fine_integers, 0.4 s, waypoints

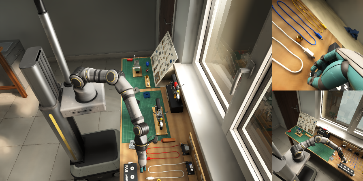R 338 -513 25, 0 1 -100, -26 -97 -1, 11, tips 13 27 104, 20 51 105, 5 50 105. Base. Camera 264 -956 998, 10 72 -68, 98 -19 -5
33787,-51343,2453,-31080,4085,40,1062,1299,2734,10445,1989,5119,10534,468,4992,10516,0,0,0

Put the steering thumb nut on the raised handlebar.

35999,-46895,5895,-28941,-1592,2754,0,1374,3618,10202,1893,4552,10366,460,4549,10329,-6,-12,0
